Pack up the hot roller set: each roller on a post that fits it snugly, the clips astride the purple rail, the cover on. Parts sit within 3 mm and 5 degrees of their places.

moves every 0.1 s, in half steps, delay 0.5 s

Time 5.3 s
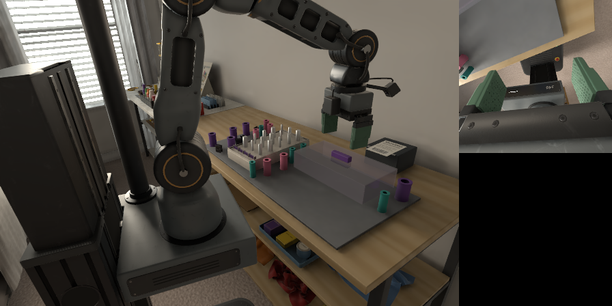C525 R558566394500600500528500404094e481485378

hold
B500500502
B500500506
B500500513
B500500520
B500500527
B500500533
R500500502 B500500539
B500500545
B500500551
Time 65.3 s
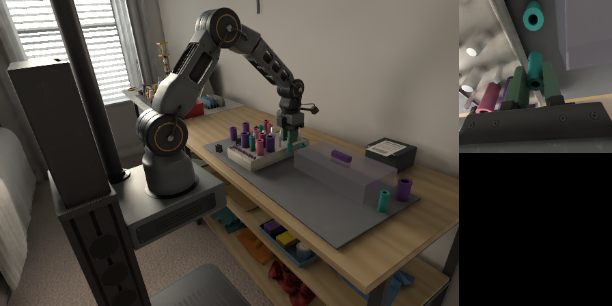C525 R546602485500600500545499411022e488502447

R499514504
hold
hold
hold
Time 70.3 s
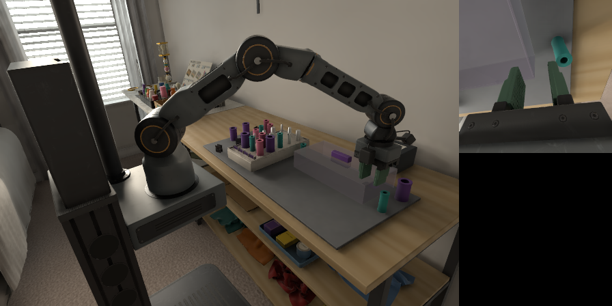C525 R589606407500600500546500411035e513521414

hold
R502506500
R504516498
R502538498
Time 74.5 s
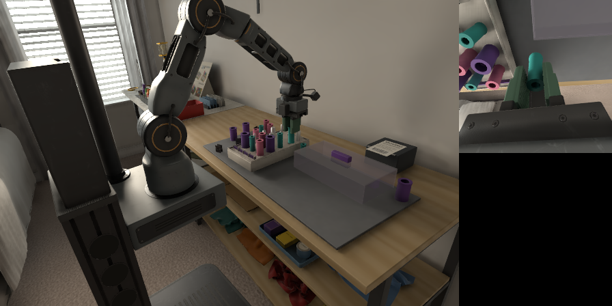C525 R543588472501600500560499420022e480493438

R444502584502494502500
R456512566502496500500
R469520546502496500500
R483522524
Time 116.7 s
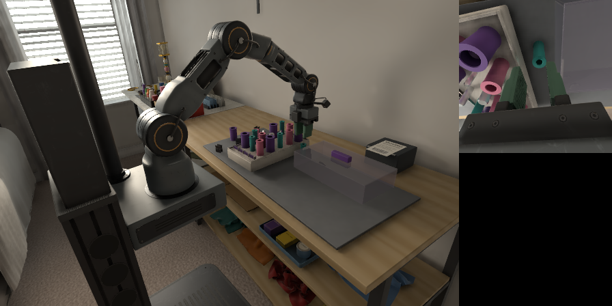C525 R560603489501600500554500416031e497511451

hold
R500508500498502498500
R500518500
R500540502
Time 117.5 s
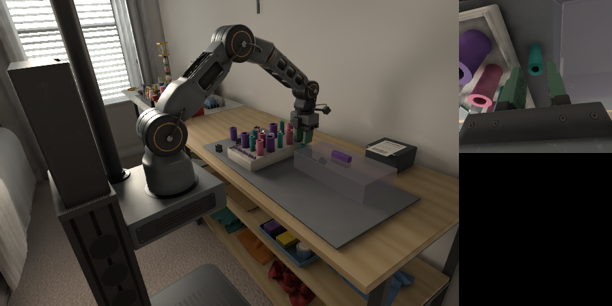C525 R560608488500600500553499415031e499513451

hold
hold
hold
hold
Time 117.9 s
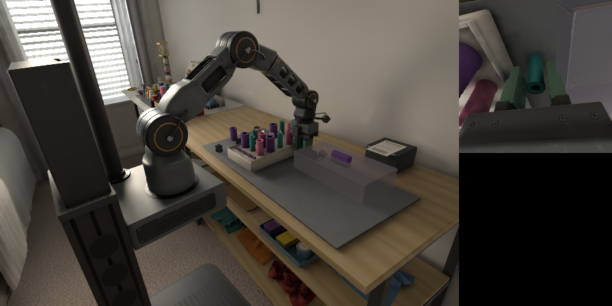C525 R561616488500600499553499415031e501517453

hold
R500500500500500500494
hold
hold
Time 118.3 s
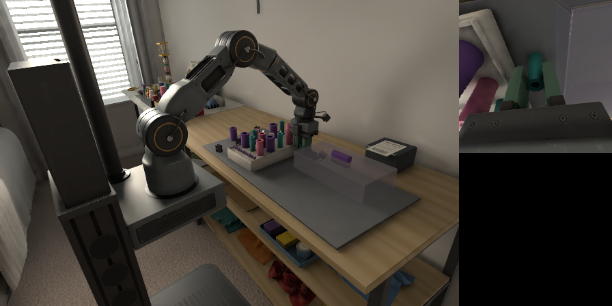C525 R560615488500600499553499415022e501517453

R500476500
R498448502
R495422507
R491410511500498500500
R485406522
R476412535500496500500
R464434553500494500500
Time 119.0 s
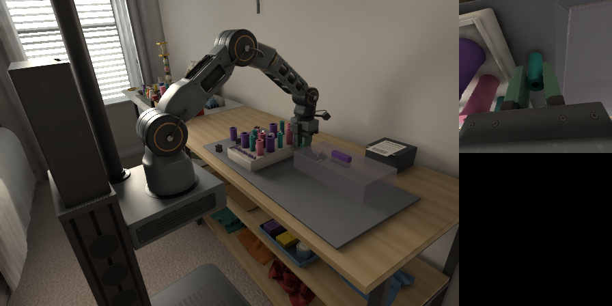C525 R561612488500600499553499415022e501516452

R454460568500492500500
R447486575500492500500
R449504575502492500500
R459520560502494502500
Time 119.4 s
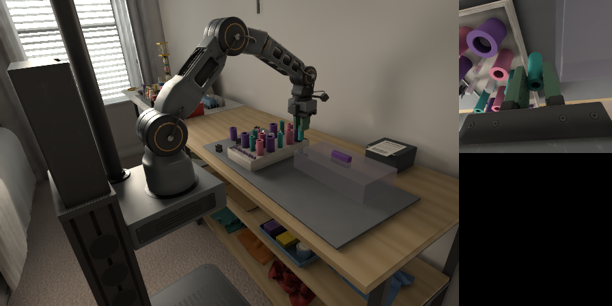C525 R558593492501600500554499416022e494508450

R473526540502496502500
R486524520
R495514507
R500506502500500500500
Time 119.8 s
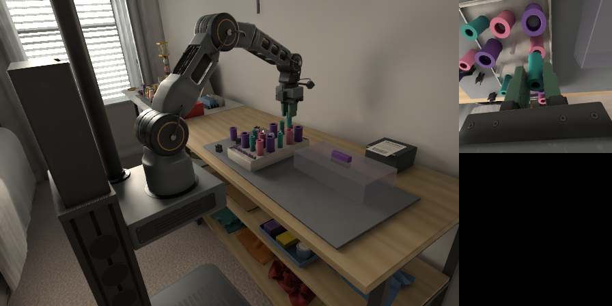C525 R548586506501600499558499419022e488505454

hold
hold
hold
R502504500
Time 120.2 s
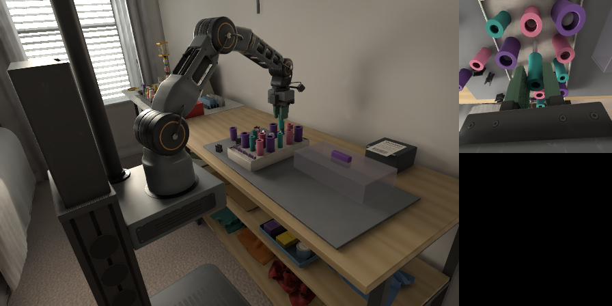C525 R543591513500600500560500420022e487507459

R502510500498500500500
R502518500
R500522500
R500530498
R500538498
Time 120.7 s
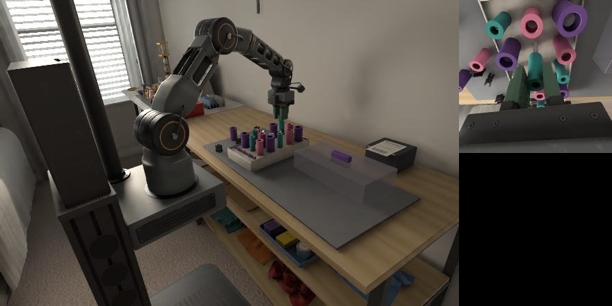C525 R543591513500600500560500420022e487508459

R500544500
R500542500
R500530500
R500516500
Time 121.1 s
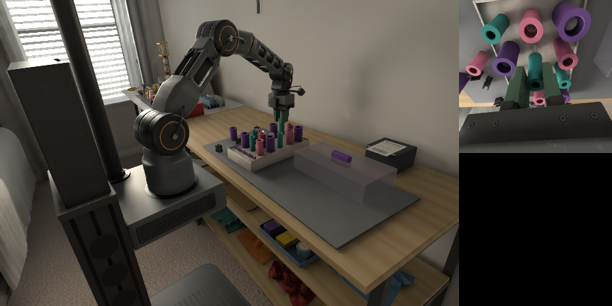C525 R543595513500600499560499420022e488509460

R500506500
hold
hold
R500502500500500500510
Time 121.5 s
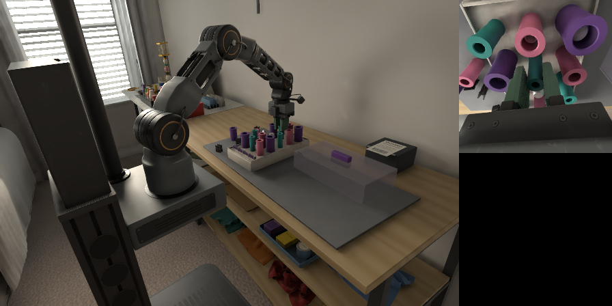C525 R543604513500600499560499420022e490512462

R500502500500500500507
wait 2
R500486500
R500460500
R497436504
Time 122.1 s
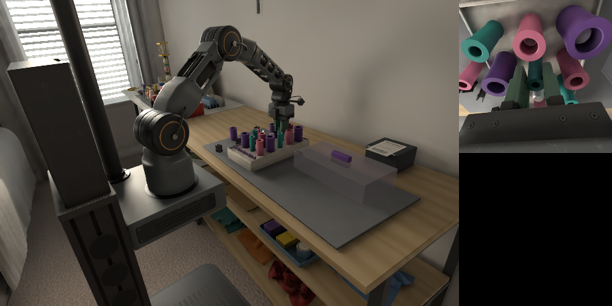C525 R543605513500600500560499420022e490513462

R488422514
R470440532500500500512
R448480553
R436520565500500500500
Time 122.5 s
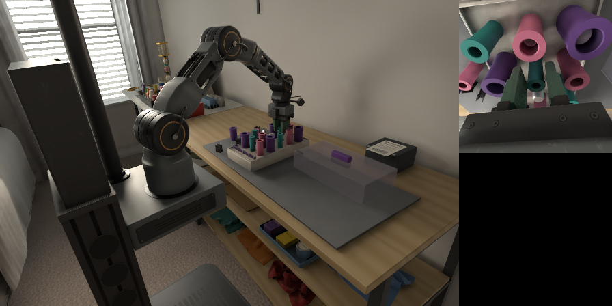C525 R543604513500600499560499420029e490513462

R434538567
R437546562
R443550560
R452552550
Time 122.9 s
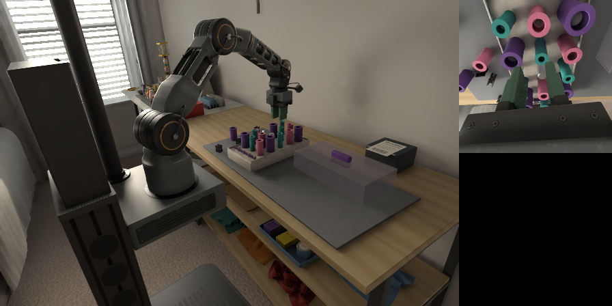C525 R540591516501600500560500420029e486508460

R466548534
R480536519
R493522509
R498510502
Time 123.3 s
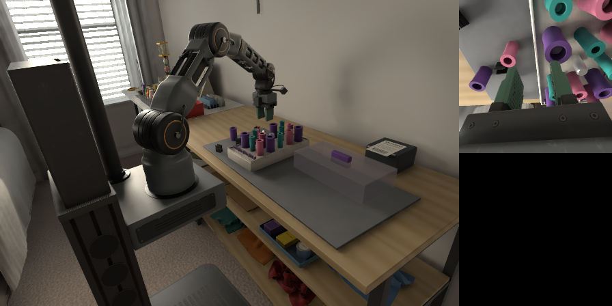C525 R527597529501600500560499420041e481511468

hold
hold
hold
R500506500
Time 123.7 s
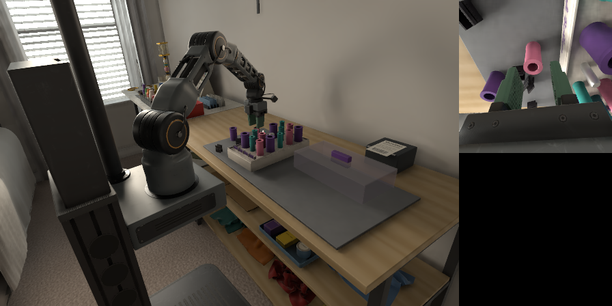C525 R519607537501600500560499420041e480517474

R500518500
R498540500
R500554500
R500532500
R500498500502500500483
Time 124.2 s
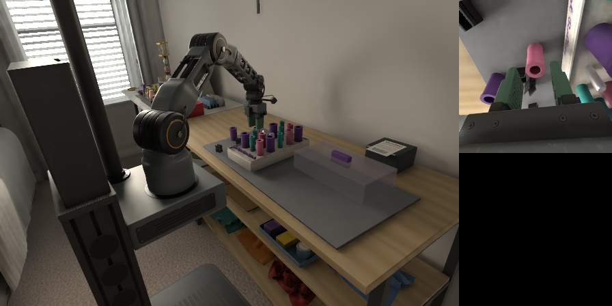C525 R519608538500600500560500420041e480517474

hold
R500496498
hold
hold
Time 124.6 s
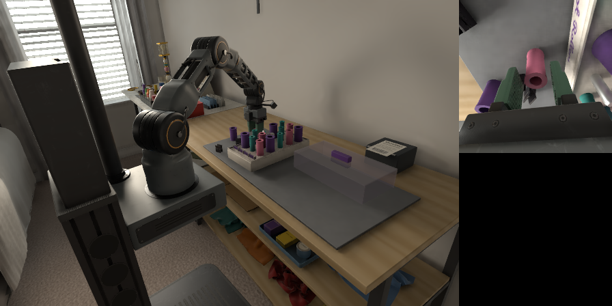C525 R519615538500600500560500420041e481521476

R500500500
hold
R500500500500500500494
hold
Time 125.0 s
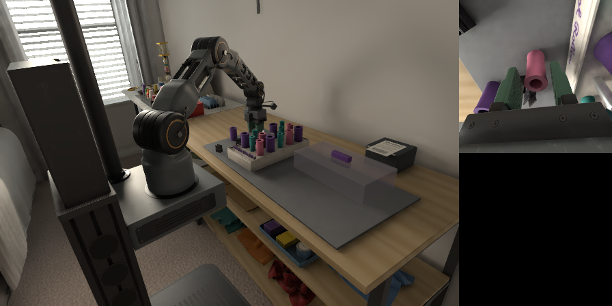C525 R519615538501600501560500420037e481520476

hold
R502472498
R503442492
R509414475
R515406456
R522412437498500500500
R527432424
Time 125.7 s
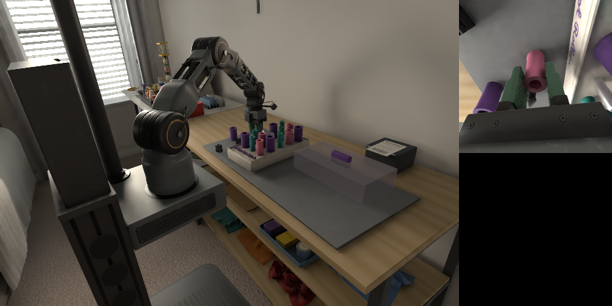C525 R519615538501600501560500420028e481520476

R525462428
R519484441498500502500
R512502466
R504508487
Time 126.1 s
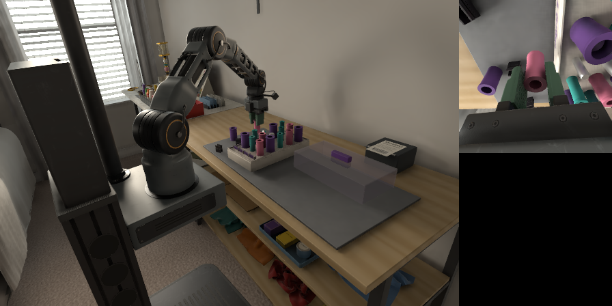C525 R520600533501600501560500420028e479511469

hold
R500502500
hold
hold
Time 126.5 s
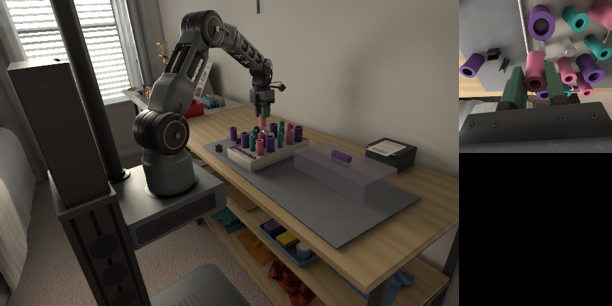C525 R525590519500600500560500420028e478502459

R500506500500500498500
R500512498502500498500
R500518498
R502522498
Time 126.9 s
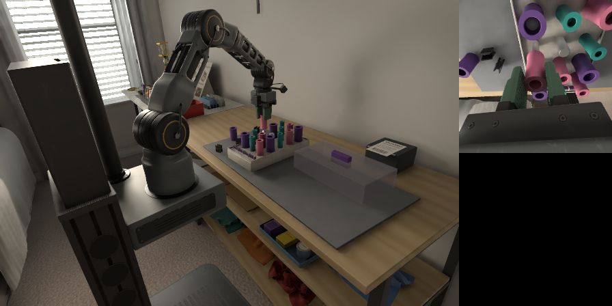C525 R526591517500600500561500420028e478502459

R500530500
R500538500
R500544500
R500542500
R500530500
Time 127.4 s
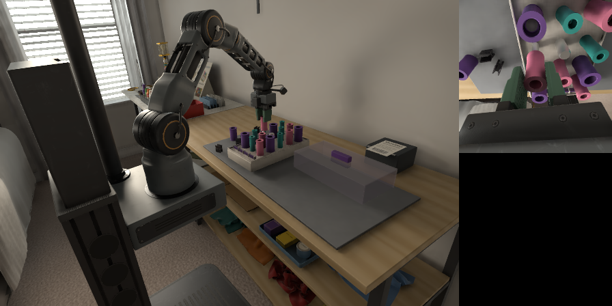C525 R526593517501600500560500420028e479503459

R500516500
hold
hold
R500504500500500500510
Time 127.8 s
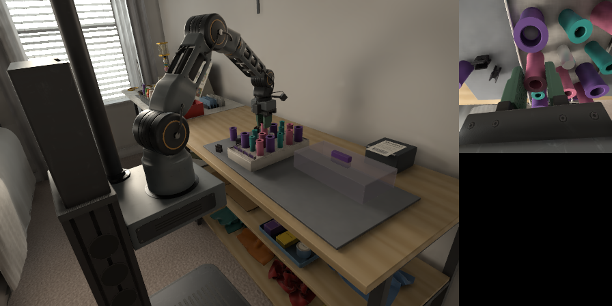C525 R526601517501600500560500420028e481505462

R500504500500500500507
hold
hold
hold
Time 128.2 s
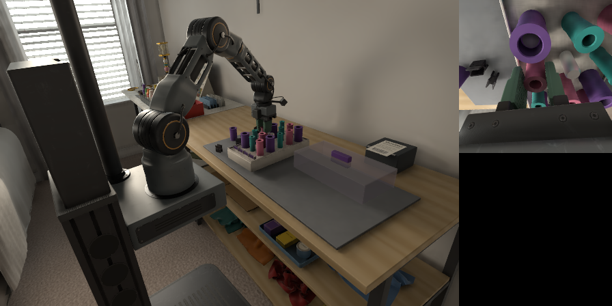C525 R526605517501600501560500420028e482507463

R500498498
R500494500
R500472500
R498448502
R491428509
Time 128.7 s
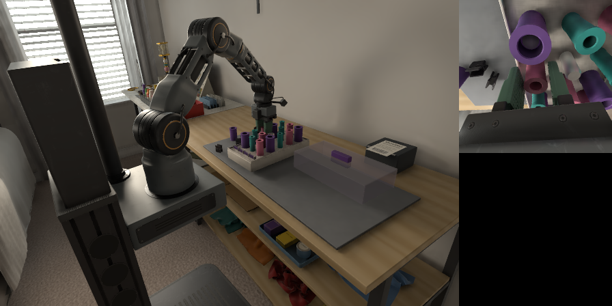C525 R526606517501600501560500420035e482507463

R480428521500500500513
R459456541
R441494558
R432524567
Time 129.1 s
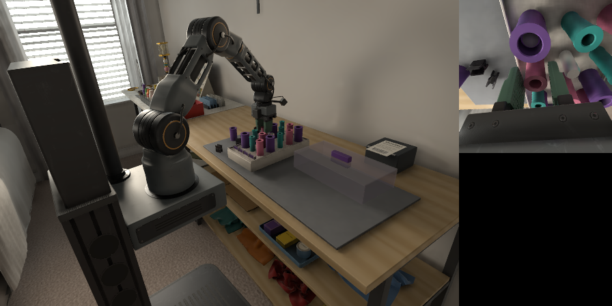C525 R526603517501600501560500420035e481506462

R434534567
R434538565
R433540563
R435540563
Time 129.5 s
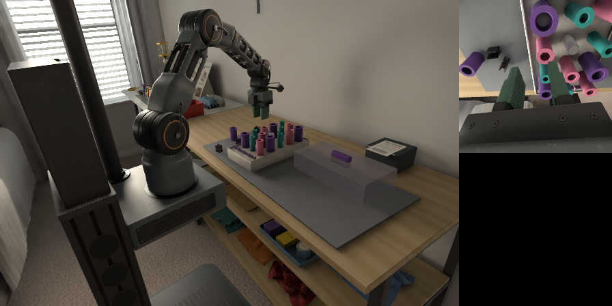C525 R522590521501600501560500420035e476502460

R441538558500500502500
R453536546
R468532532500500500500
R482522518
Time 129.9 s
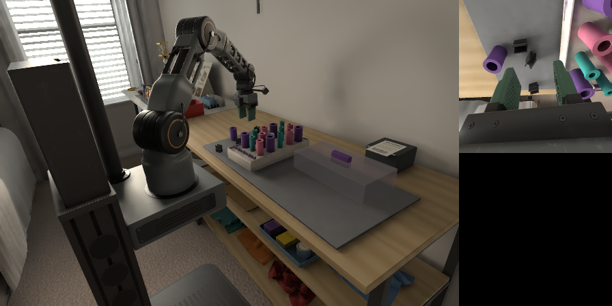C525 R507596535501600500560500420048e472507469

R493514507
R498506502
hold
hold
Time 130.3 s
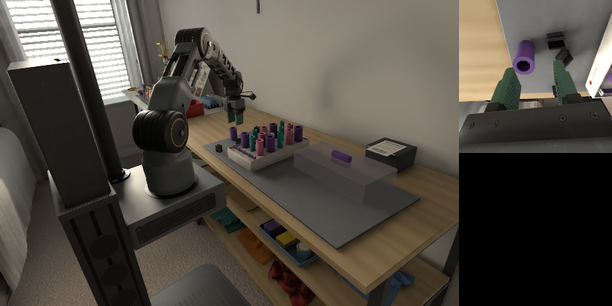C525 R495605546500600500560500420048e468514477

hold
R502506500
R502516500
R500540498
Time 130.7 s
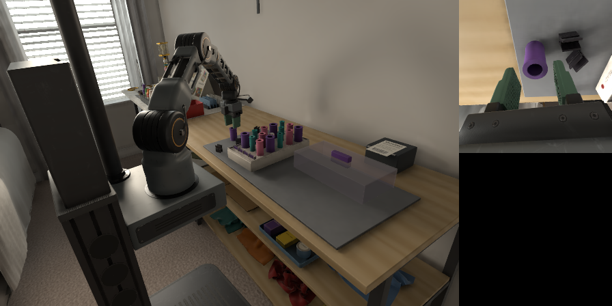C525 R493608549500600500560500420048e468516480

R500554498
R500532500
R500496502500500500482
hold
